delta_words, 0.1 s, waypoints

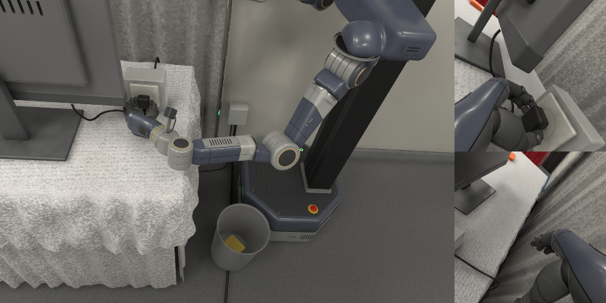R -127 401 1016, 0 100 0, -100 0 -1, 96, tips 15 -12 123, 21 106 124, 4 106 125, -13 107 122, -28 104 102. L -184 711 749, -7 18 98, 100 4 7, 30, tips 15 -23 124, 24 -68 125, 6 -68 126, -10 -43 56, -22 -42 51. Camera 1617, 7 77 63, 100 -10 0

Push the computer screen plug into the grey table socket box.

R right 0 tipaway 0 L down 1 away 22 tipaway 0 close 15t504456480i498523492m499522491r500500500l500500500
